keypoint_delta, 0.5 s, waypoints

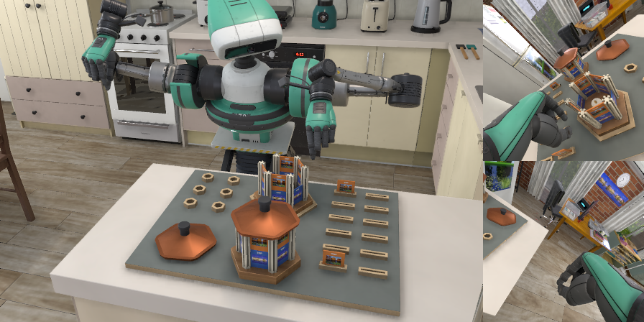R -402 431 1300, 0 100 0, -38 0 -92, 0, tips 13 41 123, 19 51 125, 6 44 68, -10 41 60, -21 40 55. L 173 572 1112, 1 100 -10, 18 9 98, 4, tips 15 -33 125, 15 -61 126, 7 -43 75, -10 -40 66, -21 -39 60. Base. Camera 718, -1 47 88, 100 3 0

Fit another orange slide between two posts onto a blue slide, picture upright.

R499500499501500500501500500t501503500i500498499m500500500r500500500l500500500 L590548492497501504495499496t500500500i500499500m500500500r500500499l500500500 B500500500
